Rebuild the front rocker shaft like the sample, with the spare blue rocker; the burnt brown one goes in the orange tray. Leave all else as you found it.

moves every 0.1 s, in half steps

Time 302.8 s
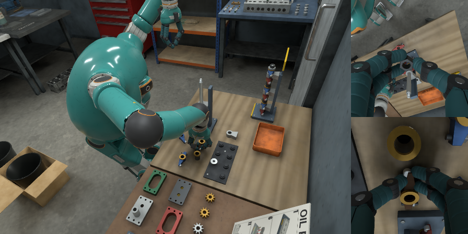C542 R507689405500599516406495534005t500489645i512510646m488513646e471593343 L488600476499600501582500557007t500512645i512488645m488487647e492552550

Rt500499500i500499500m500499500
Rt500499500i500501500m500501500
R500500500t500498500i500503500m500503500
Rt500497500i500504500m500504500
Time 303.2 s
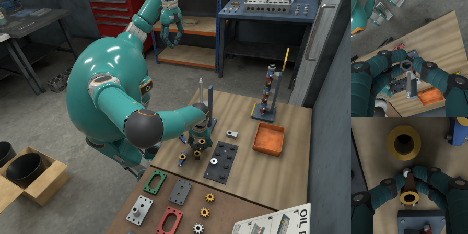C542 R507688405501599516406495534011t500486645i512513646m488516647e471593343 L488600476499600501582500557007t500512645i512488645m488487647e492552550

Rt500494500i500507500m500506500
Rt500493500m500504500
Rt500493500m500502500
R500498500t500494500
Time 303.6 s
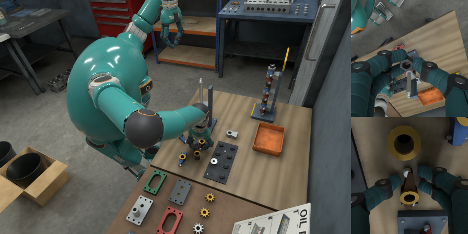C542 R507688405501599516406495534023t500479645i512518646m488520647e471593343 L488600476499600501582500557007t500512645i512488645m488487647e492552550

R500486500
R500468500t500499500
R505456511494504500500t500502500i500501500
R512454524487510501500t500498500i500505500m500504500
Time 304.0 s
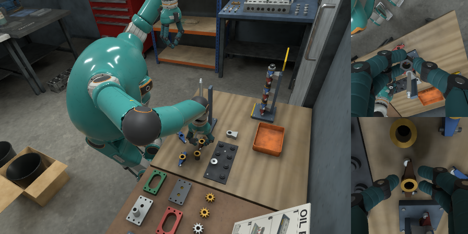C542 R508681407501599513407496537025t500478645i512519646m488520647e470590343 L488599476500600501582500557007t500512645i512488645m488487647e492552550

R515478530480512502500t500497500i500506500m500505499
R516508532477514502500m500505499
R511516520484510501500m500503500e547496541
R504506507e518494519
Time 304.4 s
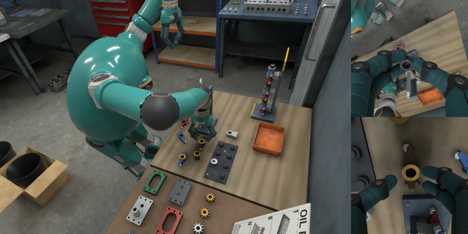C542 R511681412500600500410500544033t500474645i512525646m488525646e481588352 L488599477500600500582500557007t500512645i512488645m488487647e492552550

hold
hold
R499512499
R497524497t500503500i500496500m500496500
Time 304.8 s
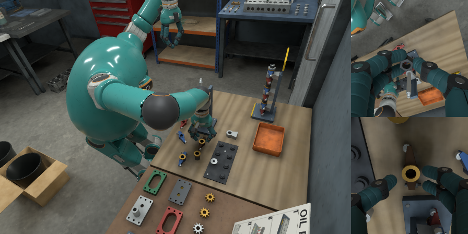C542 R510683412500600500410500544034t500474645i512525646m488525647e481588353 L488600476499600501582500557007t500512645i512488645m488487647e492552550

R497526497t500504500m500495500
R499522499t500504500i500496500m500495500
Rt500504500i500496500m500495500
R500504500t500504500i500496500m500495500
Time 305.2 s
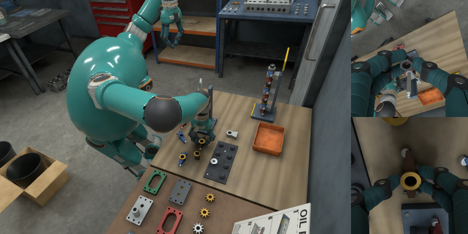C542 R510687411500600500410500544023t500479645i512520646m488519647e482591353 L488600476499600501582500557007t500512645i512488645m488487647e492552550

Rt500501500i500499500m500499500
Rt500504499i500498499m500497499
Rt500507498i500496499m500494498
Rt500509497i500494498m500493497
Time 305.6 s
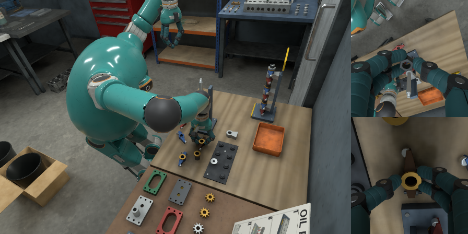C542 R510687411500600500410500544020t500481645i512518646m488519646e482591353 L488600476499600501582500557007t500512645i512488645m488487647e492552550

Rt500509497i500493498m500492497
Rt500505498i500496499m500494498
R500498500i500497500
R500486500i500499500
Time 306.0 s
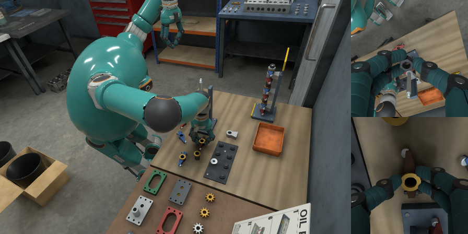C542 R510686411500600500410500544019t500481645i512516646m488518646e482591353 L488600476499600501582500557007t500512645i512488645m488487647e492552550

R497472503500496500500
R478474512499478501500
R458484520499458501500
R450492526500446500500e503488509
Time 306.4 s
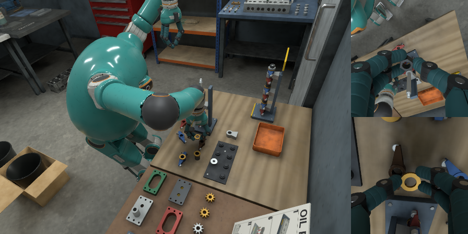C542 R504682414500600500403500523018t500482645i512516646m488518646e481588353 L488600476499600501582500557007t500512645i512488645m488487647e492552550

R446494527500440500500
R444498528500438500500
R444502528500442500500
R453504523500452500500
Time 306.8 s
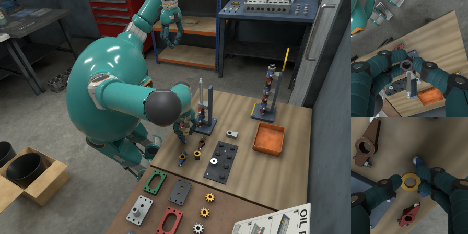C542 R492681420501600500402501479018t500482644i512516646m488518646e483587355 L488599476499600501582500557007t500512645i512488645m488487647e492552550

R464502517501464501500
R481502509500480503500
hold
R500500500500500500500
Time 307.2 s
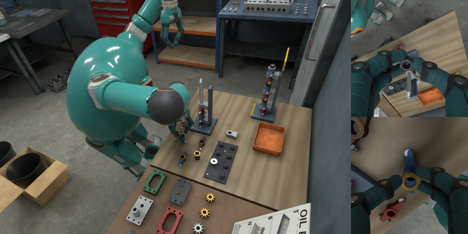C542 R489682422500600500406500467018t500482644i512516646m488518646e485588357 L488600476499600501582500557007t500512645i512488645m488487647e492552550

hold
hold
R499510501499500501500e508500509
R497518503e514506515
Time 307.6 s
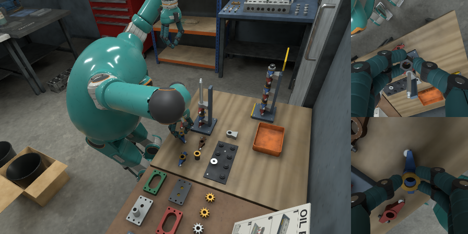C542 R488683422499600499406499466018t500482644i512516646m488518646e485588357 L488599476500600501582500557007t500512645i512488645m488487647e492552550

R498518504499500501500
R499516501
R499514501
R499510501
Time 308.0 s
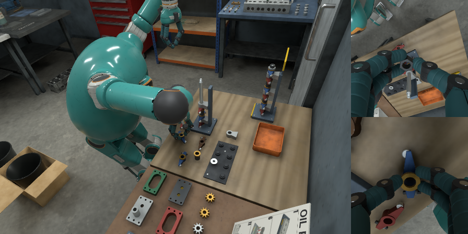C542 R488686423499600499406499467017t500483644i512516646m488518646e487590359 L488600476499600501582500557007t500512645i512488645m488487647e492552550

R500506500
Rt500504499i500498499
hold
Rm500494499
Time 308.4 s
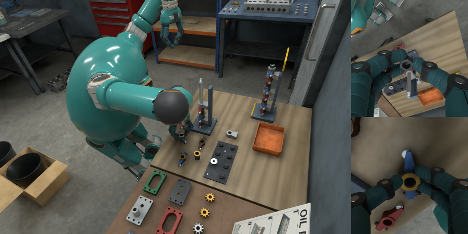C542 R488687423499600499406499467016t500483644i512515645m488518646e488590359 L488600476499600501582500557007t500512645i512488645m488487647e492552550

Rt500503499m500496499
R500498500t500501500i500499500m500499500
Rt500499500i500501500m500501500
Rt500498500i500503500m500503500
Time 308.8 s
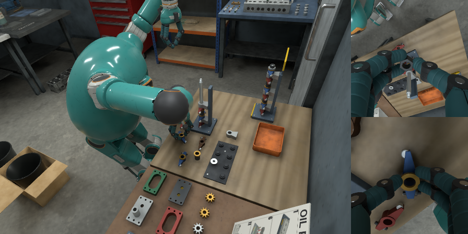C542 R488687423499600499406499467018t500482645i512516645m488519646e487590359 L488600476499600501582500557007t500512645i512488645m488487647e492552550

Rt500496500i500504500m500504500
Rt500496500i500505500m500504500
Rt500495500i500506501m500504500
Rt500496501i500505501m500503500
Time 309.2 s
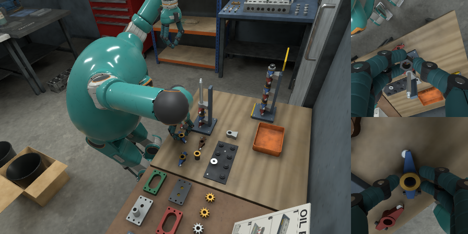C542 R488687423499600499406499467028t500477645i512522646m488523646e487590359 L488600476499600501582500557007t500512645i512488645m488487647e492552550

R500498500t500497501i500504501
R500486500
R501470499t500502500i500498500m500498500
R510464490501510501500i500499500m500499500
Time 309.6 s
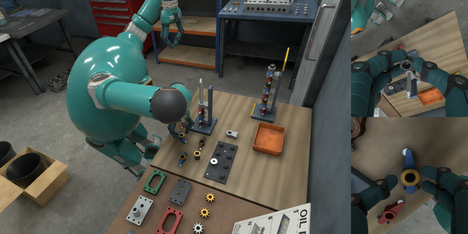C542 R488682422499600499406499467030t500476645i512523646m488523646e486588358 L488600476499600501582500557007t500512645i512488645m488487647e492552550

R523466478506524503500t500505498i500496499m500496499
R539478463508542503500t500503500i500497500m500496500
R552492450511554503500t500502500i500498500m500498500e447498456
R557506446511558503500t500499501
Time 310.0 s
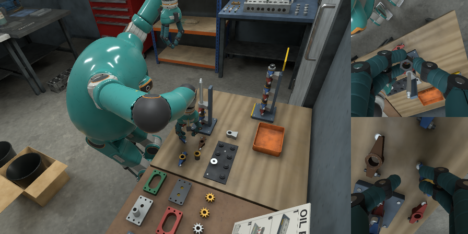C542 R498679414497600507400497500024t500479645i512520646m488520646e476586349 L488600476499600501582500557007t500512645i512488645m488487647e492552550

R555512448511558500500t500501500i500499500m500499500
R545512457510548499500t500500501
R533510468507536499500t500502500i500499500
R519508482503520500500t500500501
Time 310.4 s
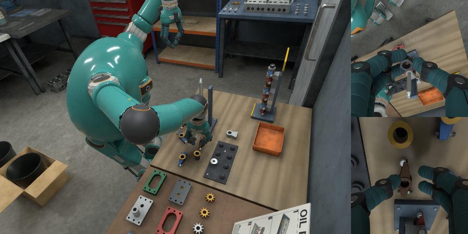C542 R507681405501599514406496533022t500480645i512519646m488520646e469589343 L488599476500600500582500557007t500512645i512488645m488487647e492552550

Rt500499500
R500500500499502499500t500499500
hold
hold
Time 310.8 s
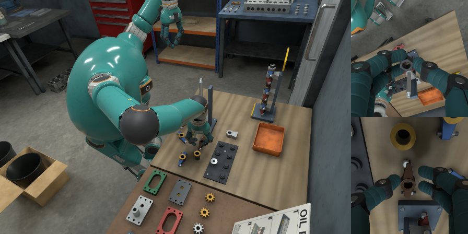C542 R507681405501599513406497534023t500479646i512519646m488519646e469589343 L488600476499600501582500557007t500512645i512488645m488487647e492552550

R501516501500498500500
R503532503t500505500i500497501m500497501 Li500504499m500505499
R500534503500498500500i500496501m500496501
R501526501t500505500i500495500m500496500
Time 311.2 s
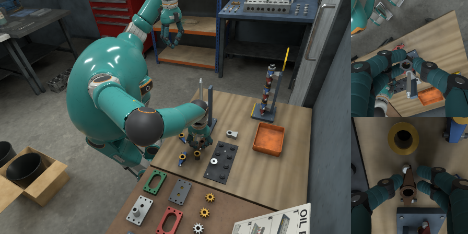C542 R507687406501599513406496533016t500483646i512517647m488517647e471591344 L488600476499600501582500557007t500511644i512488646m488486647e492552550

R500514500t500505500i500494500m500494500
Rt500505500i500494500m500494500
Rt500505500i500495500m500495500
Rt500500499i500494499m500500499
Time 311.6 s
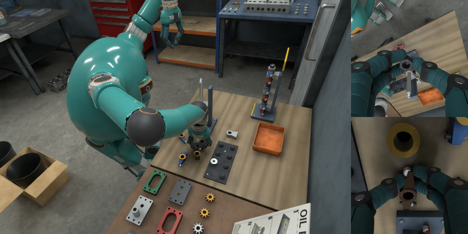C542 R507688406501599513406497533009t500486646i512512647m488514648e472592344 L488599476500600501582500557007t500511644i512488646m488486647e492552550

R500502500t500511495i500492496m500491496
Rt500521490i500486493m500483493
Rt500528484i500481490m500478489
Rm500478490
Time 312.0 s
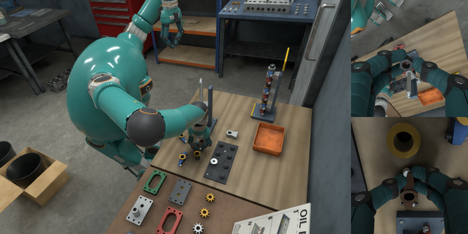C542 R507688406501599513406497533006t500489645i512510646m488513647e472592344 L488600476499600501582500557007t500511644i512488646m488486647e492552550

R500496500t500526485
R500480500e493486498
R503460500t500525486e487476498
R510448502500506500500
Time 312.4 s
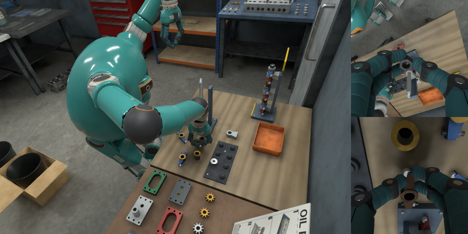C542 R508683406501599513406497534005t500489645i512510646m488513647e470590344 L488600476499600500582500557007t500511644i512488646m488486647e492552550

R520448501501516501500
R552460503500538500500
R581476504500558500500
R593486505500568500500e546494537
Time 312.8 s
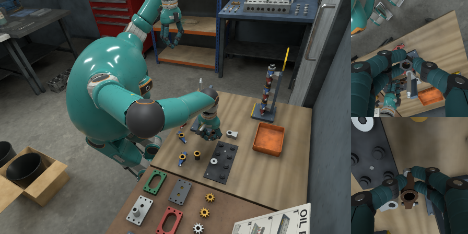C542 R521675406505599512422496563005t500489645i512510646m488513647e472587346 L488600476500600501582500557007t500511644i512488646m488486647e492552550

R596488505500570500500e546490539
R596490505500570500500
R595490507500570500500
R595492507500570497500
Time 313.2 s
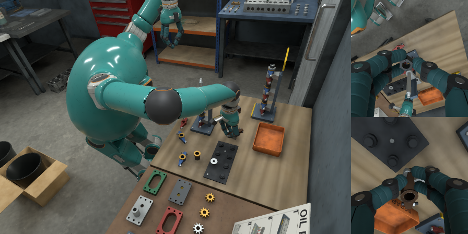C542 R542673407510599508465496594005t500489645i512510646m488513647e483586356 L488599476500600501582500557007t500511644i512488646m488486647e492552550

R596496505500570497500
R596498505500570500500
R596498505500570500500
R593500505499568499500
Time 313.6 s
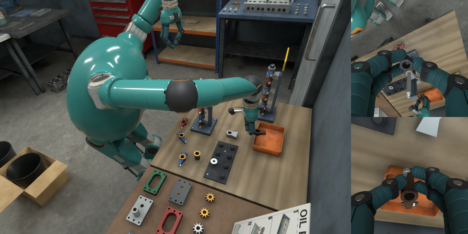C542 R564673408513599501518496598005t500489645i512510646m488513647e494590369 L488600476500600501582500557007t500511644i512488646m488486647e492552550

R589500507499564499500
R572502503499552499500
R551502501500536497500
R527500499500520497500
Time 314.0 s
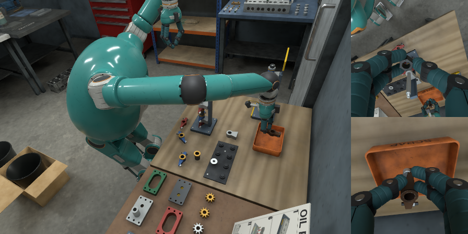C542 R578673409513599497551497586005t500489645i512510646m488513647e503596384 L488600476500600501582500557007t500511644i512488646m488486647e492552550

R508500500m500477489
hold
hold
R501514510499496499500
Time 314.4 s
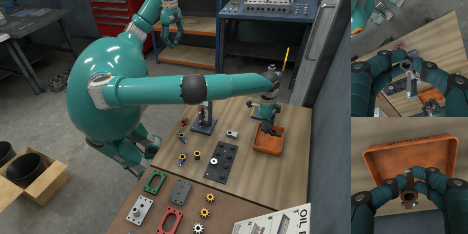C542 R578673409513599496551496586005t500489645i512510646m488513647e503596385 L488600476500600501582500557007t500511644i512488646m488486647e492552550

R501530518
R501544516500498500500
R501546504
R500546500
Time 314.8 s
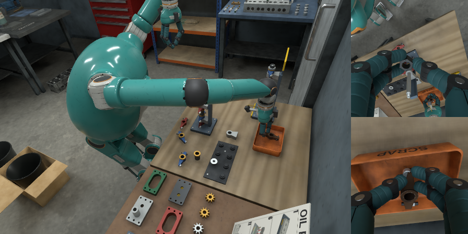C542 R578683412513599496550497587005t500489645i512510646m488513647e505601387 L488600476499600501582500557007t500511644i512488646m488486647e492552550

R500538500
R500528500
R500518500
hold
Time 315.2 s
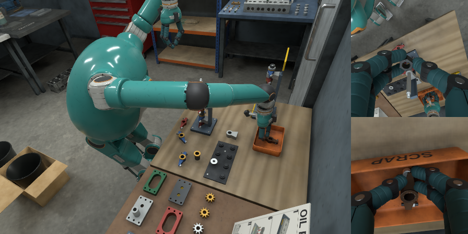C542 R578688412514599496550496587005t500489645i512510646m488513647e505605388 L488599476500600501582500557007t500511644i512488646m488486647e492552550

hold
Lt500495498i500505498m500506498
hold
Rt500519490i500486493m500482492
Rt500507497i500495498m500494498
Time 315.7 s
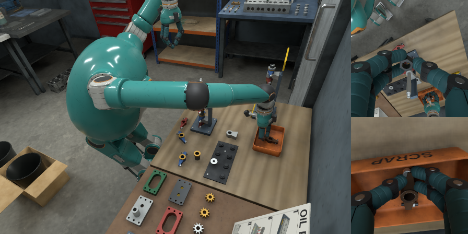C542 R578688412514599496550496587006t500489645i512510646m488513647e505605388 L488600476499600501582500557007t500512645i512488646m488486647e492552550

Rt500499500i500501500m500501500
R500502500t500498500i500502500m500502500
Rt500497500i500503500m500503500
Rt500497500i500504500m500504500
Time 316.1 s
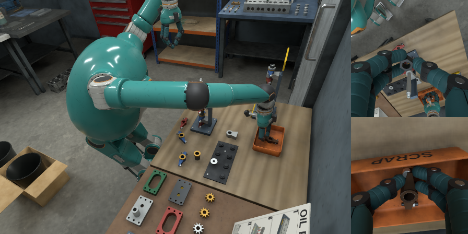C542 R578688412514599496550496587011t500486645i512512646m488515647e505605388 L488600476499600501582500557007t500512645i512488646m488486647e492552550

Rt500493500i500508501m500505500
Rt500492501i500509501m500503500
Rt500492501i500509501
R500494500i500507501e500490503
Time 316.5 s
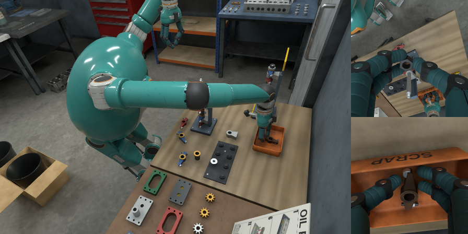C542 R578688412513599496550496587023t500480645i512519646m488519647e505605388 L488599476500600501582500557007t500512645i512488646m488486647e492552550

R499476499i500505501
R500450500t500499500i500499500
R497428500t500502500i500497500
R482432501500488500500t500503500
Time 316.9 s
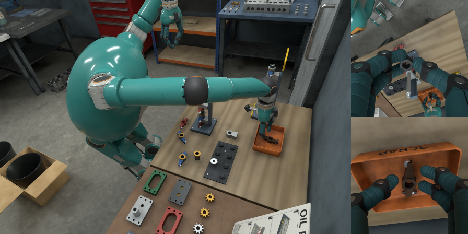C542 R578678412514599496550496587027t500477646i512522647m488519647e504598387 L488600476499600501582500557007t500512645i512488646m488486647e492552550

R453458503500462500500
R431482502501440501500
R419494502501432501500
R418500503500430500500
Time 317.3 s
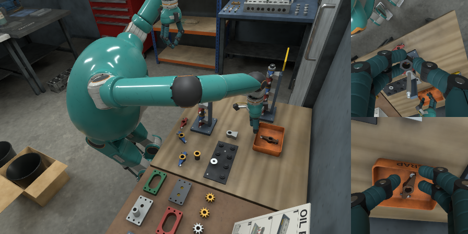C542 R564672412514599502513496599023t500479646i512520647m488519647e497590373 L488600476499600500582500557007t500512645i512488646m488486647e492552550

R416502505499430501500
R415502503499430501500
R415504503500430500500e464490454
R415506503501430501500e464492459
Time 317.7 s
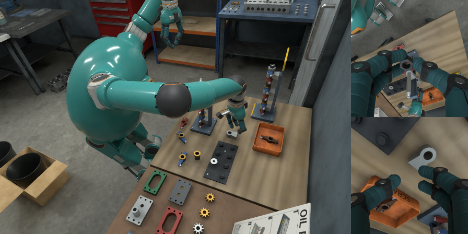C542 R545673414512599508460497592023t500479646i512520647m488519647e488587361 L488599476499600500582500557007t500512645i512488646m488486647e492552550

R416506505500430503500
R416510505500432503500
R418510503500430500500
R418510503500430500500
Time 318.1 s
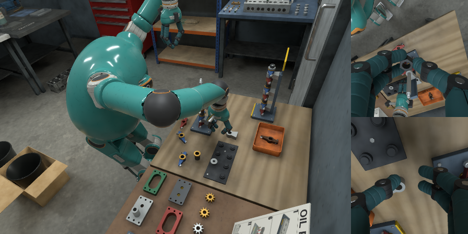C542 R527674415506599513419497559023t500479646i512520647m488519647e481587353 L488600476499600500582500557007t500512645i512488646m488486647e492552550

R416510505499430501500
R416512505499430501500e481498485
R418514503500430503500
R419514505501430501500
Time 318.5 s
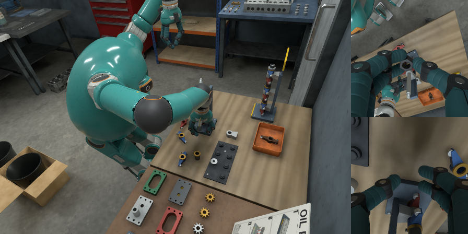C542 R508677416498599513400497509023t500479646i512520647m488519647e476588349 L488600477499600501582500557007t500512645i512488646m488486647e493553550

R419514505500432500500
R425516505499438501500 Lm500507497
R442512503499450501500e500502500
R462508503501468501500e499500499
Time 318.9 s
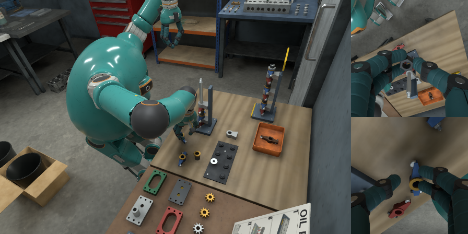C542 R492680416492599511407497463023t500479646i512520647m488519647e475589347 L488600476499600500582500557007t500512645i512488646m488487647e492552550

R483504502501486501500e500498500
hold
R500500500
hold
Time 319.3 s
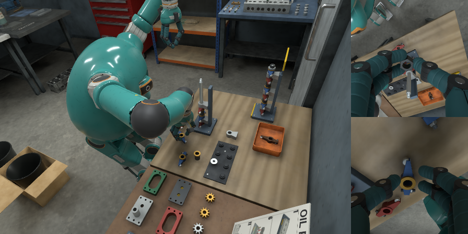C542 R490680417491599511410497457023t500479646i512520647m488519647e475589347 L488600476499600501582500557007t500512645i512488645m488487647e492552550

hold
R501512499
R501524499
R501528499500502500500
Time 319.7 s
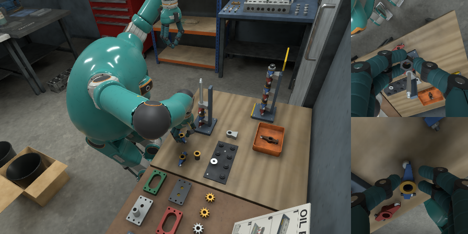C542 R490684417491599511409496458023t500479646i512520647m488519647e476590347 L488600476499600501582500557007t500512645i512488645m488487647e492552550

R500526500t500504500i500495500m500495500
R500522500t500505500i500494500m500494500
R500520500t500505500i500494500m500494500
Rt500505500i500494500m500494500
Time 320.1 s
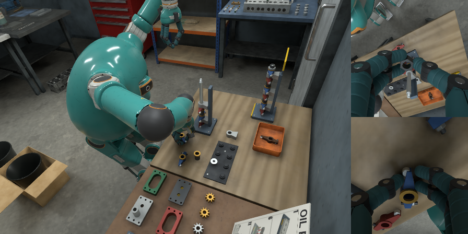C542 R490688417491599511409496458013t500484646i512514647m488514647e477593348 L488600476500600501582500557007t500512645i512488645m488487647e492552550

R499504499t500505500i500494500m500494500
Rt500501500i500494500m500499500
Rt500499500i500494500
Rt500507497i500495498m500493497
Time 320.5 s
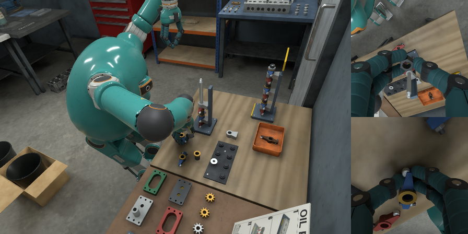C542 R490688416491599511409496458010t500484646i512510648m488513647e477593348 L488599476500600501582500557007t500512645i512488645m488487647e492552550

Rt500519492i500489495m500485494
Rt500527485i500483490m500479490
Rt500528484i500481490m500477489
R500496500
